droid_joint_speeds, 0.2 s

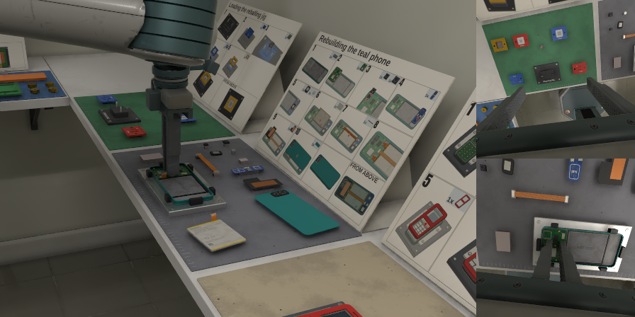R joints 85 33 -102 110 -99 78 -100, 545 -127 852, 0 0 -100, -2 -100 0, 14. L joints 99 48 -86 111 -80 98 -115, 555 247 1073, 0 0 -100, 0 -100 0, 128. Torso joints 712. Base. Camera 228 -1166 1314, 38 85 -38, 92 -39 4

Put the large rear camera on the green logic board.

[0.12, -0.17, 0.10, -0.24, 0.21, 0.11, -0.14, 0.83, 0.00, 0.00, 0.00, 0.00, 0.00, 0.00, 0.00, 0.00, 0.000, 0.000, 0.000, 0.00]
